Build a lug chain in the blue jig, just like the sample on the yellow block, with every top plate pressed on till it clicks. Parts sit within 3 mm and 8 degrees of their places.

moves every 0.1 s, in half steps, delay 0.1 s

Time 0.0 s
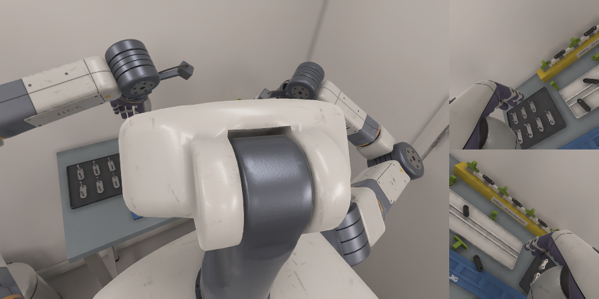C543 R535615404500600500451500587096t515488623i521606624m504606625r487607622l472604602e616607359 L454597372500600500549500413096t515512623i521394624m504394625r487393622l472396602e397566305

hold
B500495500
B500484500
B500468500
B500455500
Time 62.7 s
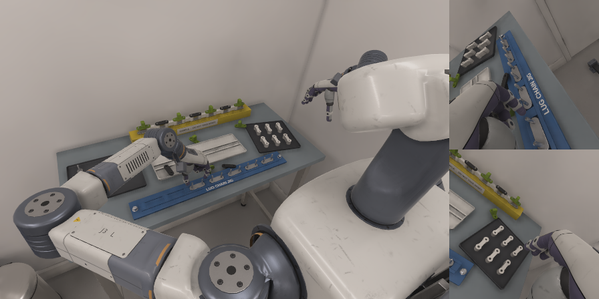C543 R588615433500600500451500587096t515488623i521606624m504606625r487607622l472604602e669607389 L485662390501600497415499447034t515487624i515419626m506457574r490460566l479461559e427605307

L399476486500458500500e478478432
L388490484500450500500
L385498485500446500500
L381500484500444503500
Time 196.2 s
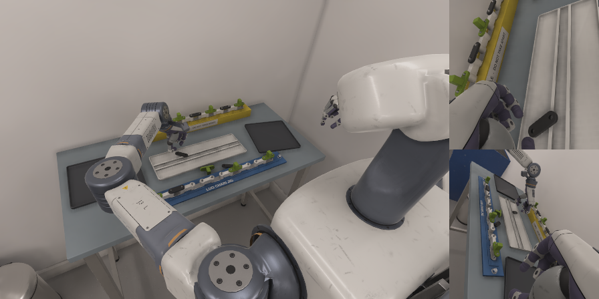C543 R603629432474597500403474501014t515526624i515567625m506544574r490540566l479539559e683587367 L465670431496599488456487411016t517475607i517431608m506456574r490460566l479461559e447612336

L517528496
L510528498
L503524497
L500518497
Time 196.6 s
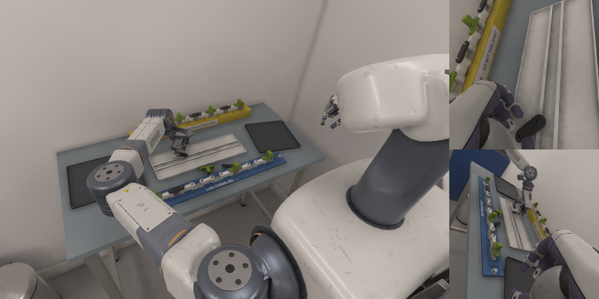C543 R603629432474597500403474501014t515526624i515567625m506544574r490540566l479539559e683587367 L468675431496599488456487411016t517475607i517431608m506456574r490460566l479461559e447615336

L500514497
L500510500
hold
hold
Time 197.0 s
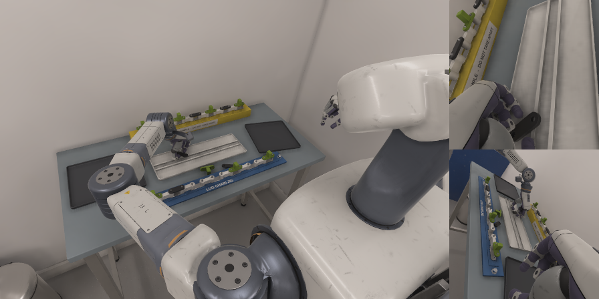C543 R603628432474597500403474501014t515526624i515567625m506544574r490540566l479539559e683587367 L468678430496599488457488411016t517475606i517431608m506456574r490460566l479461559e447616336

hold
Lt500495500i501505500
hold
Li501505500
L500502500i500505500
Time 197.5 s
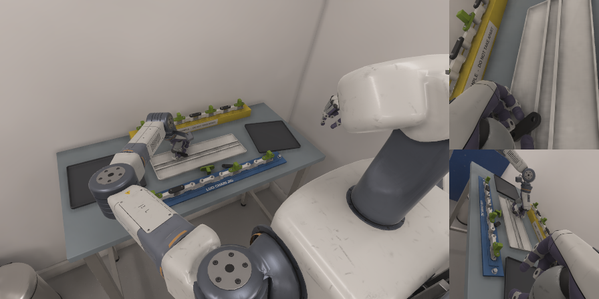C543 R603628432474597500403474501014t515526624i515567625m506544574r490540566l479539559e683587367 L468678430496599488457488411010t517471606i518436608m506456574r490460566l479461559e447616336

Li500505500
Lt500503501i501505500
Li501506500
Lt500499500i500502499
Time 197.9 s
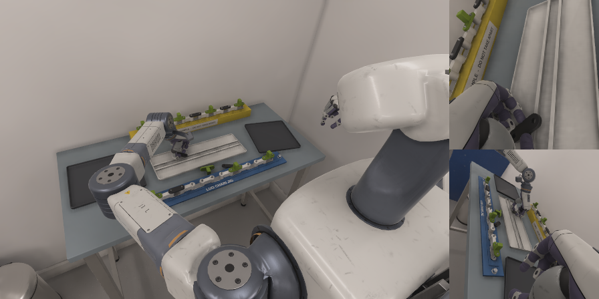C543 R603629432474597500403474501014t515526624i515567625m506544574r490540566l479539559e683587367 L468678430496599488457488411008t517472606i519441609m506456574r490460566l479461559e447616336

Lt500495499i500502498m500500497r500499498l500499498
Lt501492498i501503497r500500497l501500497
Lt501494498m500500497l501499497
Lt501494498i501508496m500500497r500500497l501499497
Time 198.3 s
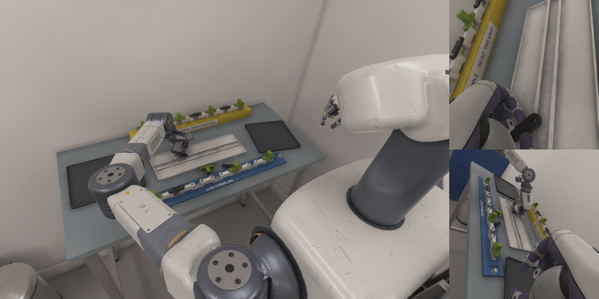C543 R603628432474597500403474501014t515526624i515567625m506544574r490540566l479539559e683587367 L468678430496599488457488411006t518469606i519440608m507456571r490460563l479461557e447616335

Lm500500497r500500497
Lm500500497l500500498
Lm500500497r500500497l500500498
L501502498e497494500
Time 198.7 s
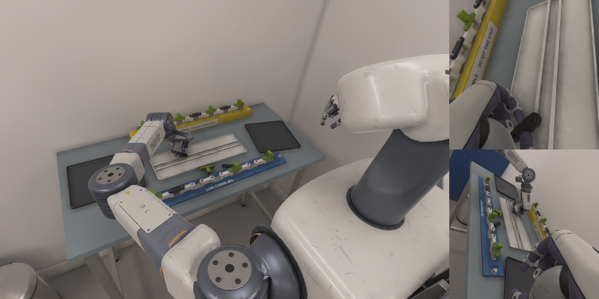C543 R603628432474597500403474501014t515526624i515567625m506544574r490540566l479539559e683587367 L468677430496599488457488411005t518468606i518440608m507456568r490460560l479460554e447616335

L505490497m500500497r500499497l500499498e494490498
L509478492e490486494
L517470486502492501500m500500497r500499498l500499498e480480483
L528472476503484503500e474476478
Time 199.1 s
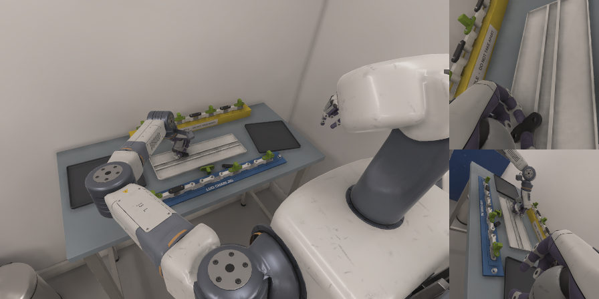C543 R603629432474597500403474501014t515526624i515567625m506544574r490540566l479539559e683587367 L470674429496599488458488410005t518468607i518440608m507456565r490459558l479459552e445613334

L542478465503474505500
L552480457505464507500m500499499r500499499l500499500
L561484449505452509500e479488475
L566484443507444511500
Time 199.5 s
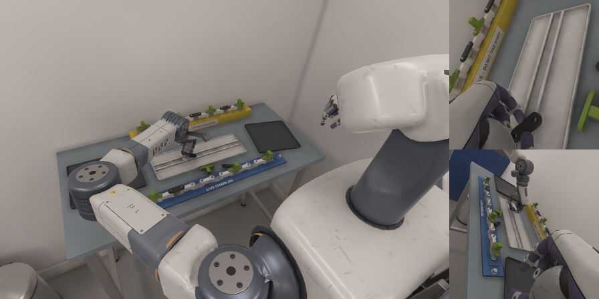C543 R603628432474597500403474501014t515526624i515567625m506544574r490540566l479539559e683587367 L480670420493599490482489402006t518468607i518440608m507455563r490458556l478458551e440608329

L572484443508438512500t499495497r499499499
L572482443510436513500
L569484446509440511500
L562488450508448509500
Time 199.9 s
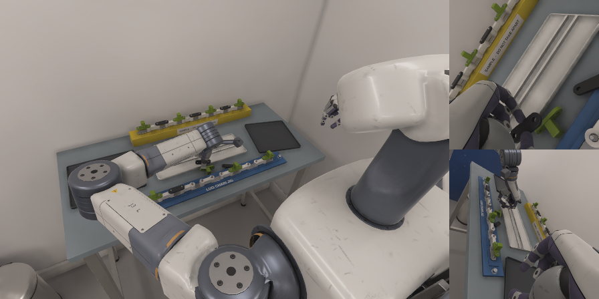C543 R603628432474597500403474501014t515526624i515567625m506544574r490540566l479539559e683587367 L494666408489599494525497403006t518468607i518440608m507455563r490457556l478458551e442609332

L553494458504460508500
L544500463502470507500e539508538
L532512474499482504500e528508526
L521518484499492502500e515510513
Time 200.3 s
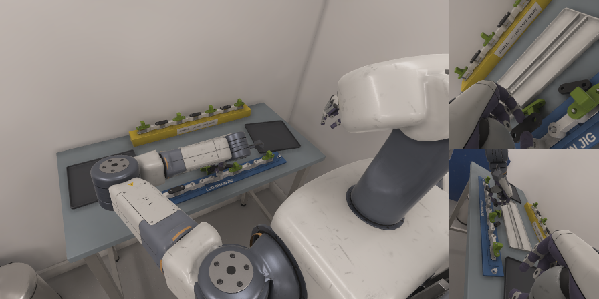C543 R603628432474597500403474501014t515526624i515567625m506544574r490540566l479539559e683587367 L503666401486599494546501411006t518468607i518440608m507455563r490457556l478458551e449611339

L509514492e505506504
hold
hold
hold
L497508500496500492500
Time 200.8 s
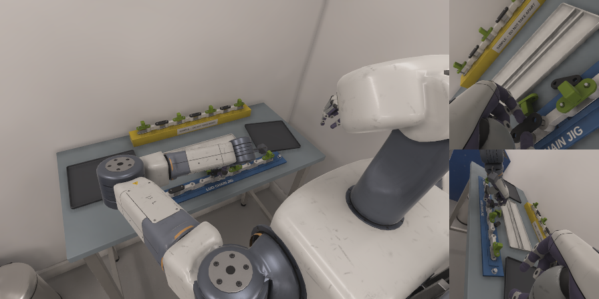C543 R603628432474597500403474501014t515526624i515567625m506544574r490540566l479539559e683587367 L504668400486599494547501411006t518468607i518440608m507455563r490457556l478458551e450612339

L497514500492500485500
L497514500493502486500
L499510502
L500510500500500500500
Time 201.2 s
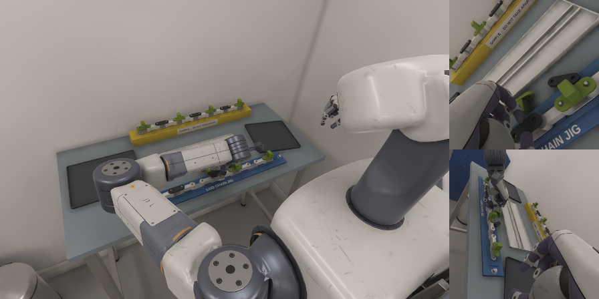C543 R603628432474597500403474501014t515526624i515567625m506544574r490540566l479539559e683587367 L504670400494599490546494411006t518468607i518440608m507455563r490457556l478458551e448614337

L500510500
hold
hold
hold
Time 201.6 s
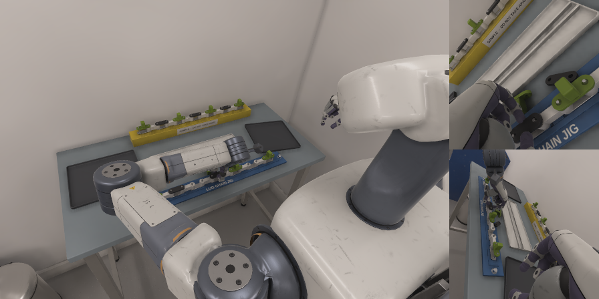C543 R603628432474597500403474501014t515526624i515567625m506544574r490540566l479539559e683587367 L504672400493599490546494411006t518468607i518440608m507455563r490457556l478458551e448615337

hold
Lt499496498i501506498
Lt500499499i501502499
Lt500501500i500499500
Lt500504500i500497500
Lt500505501i499496499
L500500500i499496500
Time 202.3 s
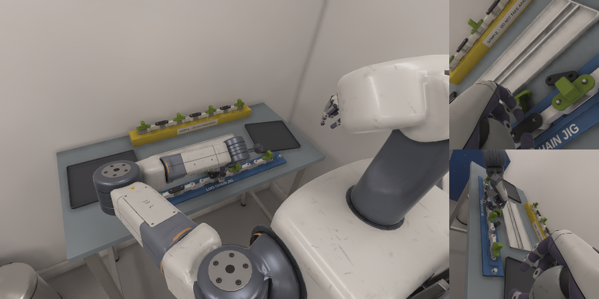C543 R603629432474597500403474501014t515526624i515567625m506544574r490540566l479539559e683587367 L503672400493599490546494411011t518472607i518437608m507455563r490457556l478458551e448615337

Lt500501500m500501504r500502502l500501501
Lt500499499i500498500m500502507r500502506l501502505
Lm500502507r500500505l500501503
L500496500t499499499m500500506r500500503l501502505
